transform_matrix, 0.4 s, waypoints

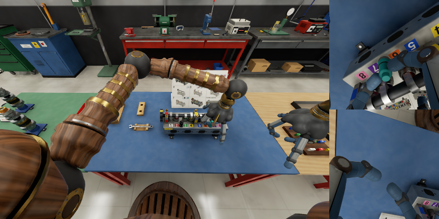R 457 -498 198, 0 0 -100, 34 94 0, 20, tips 0 -20 163, 146 0 157, 0 20 163, -146 0 157. L 544 -207 123, 8 2 -100, -33 94 -1, 21, tips 0 21 164, 124 0 173, 1 -19 163, -124 0 173. Base. Head 10 48. Camera 113 9 689, 65 12 -75, 18 -98 0
right matrix: -0.940 0.342 -0.001 0.457 0.342 0.940 0.001 -0.498 0.001 0.001 -1.000 0.198; gripper: 0.020; thumb: 0.000 -0.020 0.163; index: 0.146 0.000 0.157; middle: 0.000 0.020 0.163; ring: -0.146 0.000 0.157
left matrix: -0.942 -0.328 0.076 0.544 -0.328 0.945 0.020 -0.207 -0.078 -0.006 -0.997 0.123; gripper: 0.021; thumb: 0.000 0.021 0.164; index: 0.124 0.000 0.173; middle: 0.001 -0.019 0.163; ring: -0.124 0.000 0.173
base: 0.000 0.000 0.000
head: 0.176 0.841

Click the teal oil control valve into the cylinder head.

right gripper: 0.021; index: 0.146 0.000 0.158; ring: -0.146 0.000 0.158
left matrix: -0.942 -0.328 0.075 0.544 -0.327 0.945 0.020 -0.206 -0.078 -0.006 -0.997 0.144; gripper: 0.032; thumb: 0.000 0.027 0.164; index: 0.124 0.000 0.172; middle: 0.001 -0.027 0.163; ring: -0.125 0.000 0.173
